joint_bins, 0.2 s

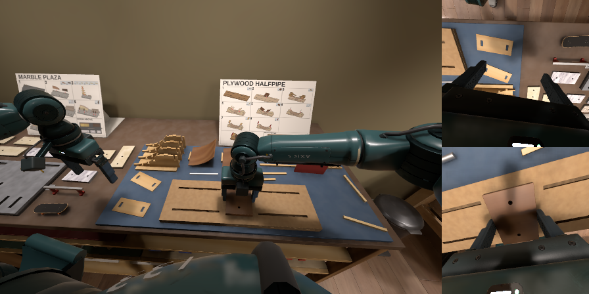R joints 89 8 -105 95 -92 75 76, 394 36 919, 0 1 -100, 20 -98 -1, 79. L joints 96 99 -94 121 90 -92 22, 305 444 1013, 0 0 -100, 0 100 0, 110. Torso joints 441. Base. Head 15 41. Camera 111 21 1377, 72 19 -66, 25 -97 0

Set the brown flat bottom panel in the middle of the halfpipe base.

127 128 127 127 127 127 128 169 128 128 128 128 128 128 128 255 128 128 128 128 128 128
